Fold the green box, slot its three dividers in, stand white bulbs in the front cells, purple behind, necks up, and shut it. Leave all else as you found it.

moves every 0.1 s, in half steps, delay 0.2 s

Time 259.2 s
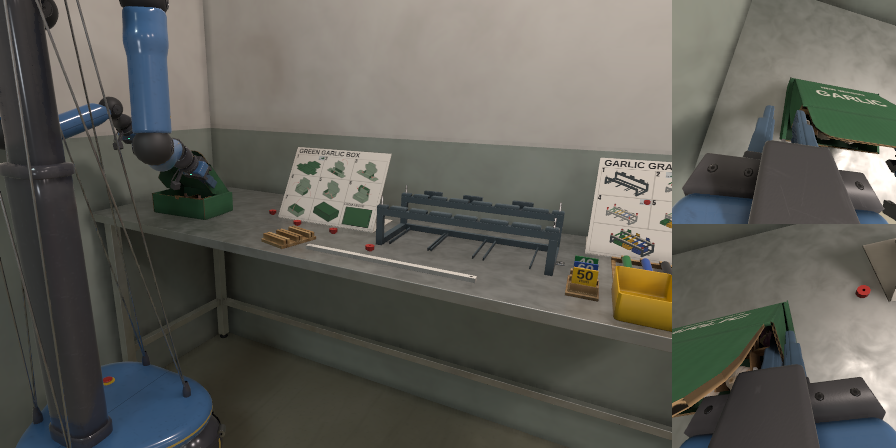C516 R388573655534563570589503455006e385525536 L330544677526580554590500457031e270524580

L555478498484500508500
L568492474489500505507
L578498458491500504500
L584500453491500504505
L576506455491500504500
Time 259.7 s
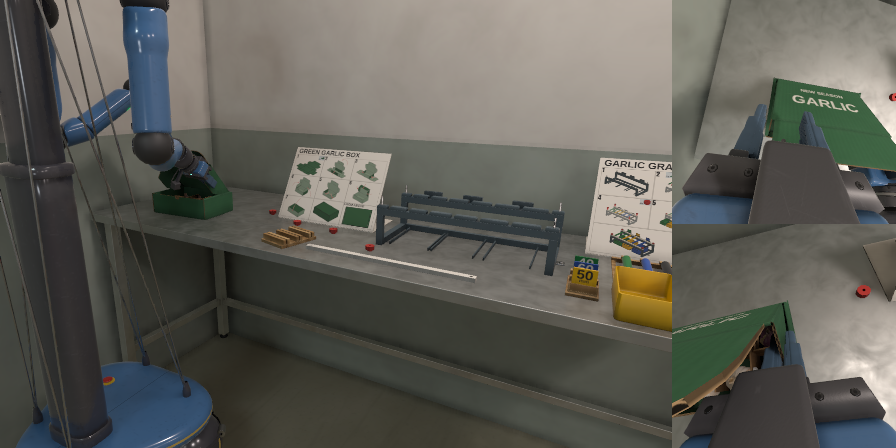C516 R388573655534563570589503455006e385525536 L345540674521588544590500457045e282527599

L562512457493500503500
L539516461494500501500
L518516467496500500500
L504512480
hold
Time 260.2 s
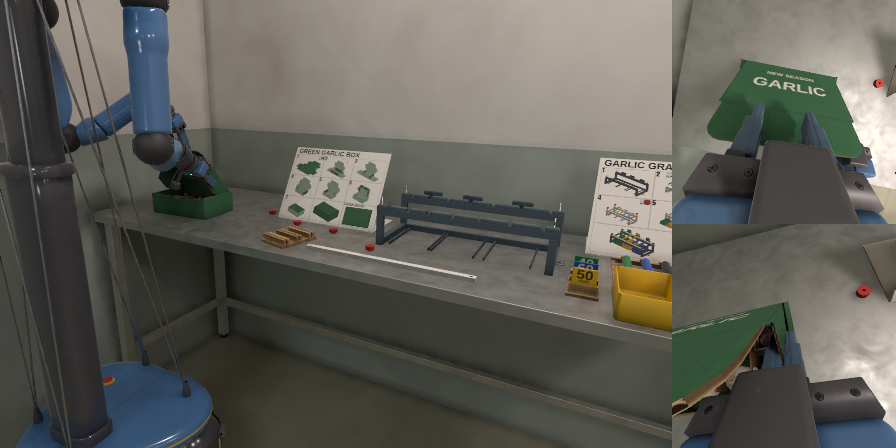C516 R388573655534563570589503455006e385525536 L359543662518591538591500458050e288527603

hold
hold
R500500500500500500512
hold
hold
hold
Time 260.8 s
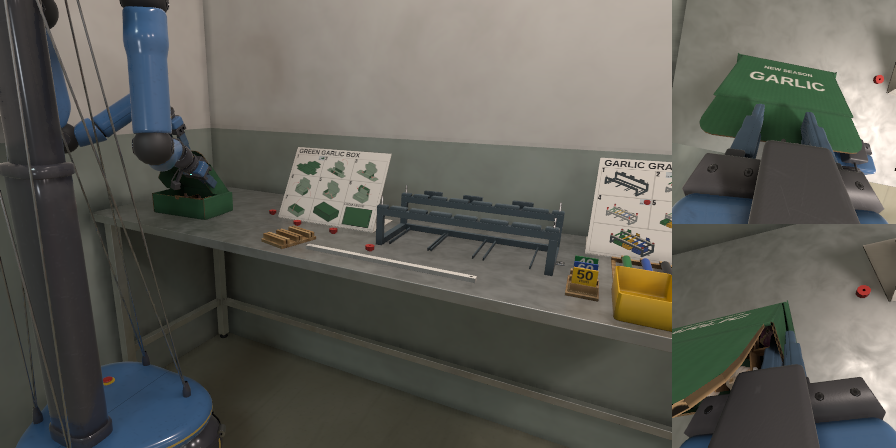C516 R388573655533563570589503455007e385525536 L359544662518591538591500458050e287527602

R496490491
R486472471
R478458453
R473452444
R487458449
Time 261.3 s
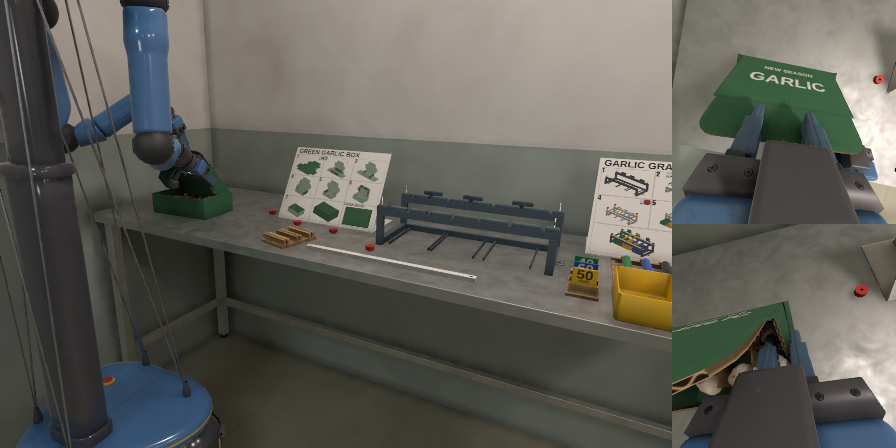C516 R386569651534563570589503455018e387524531 L359544662518591538591500458050e287527602

R507472463496500502500
R535484472493500503500
R562488473489500505500
R571490482482494504503
R563492501475482499500
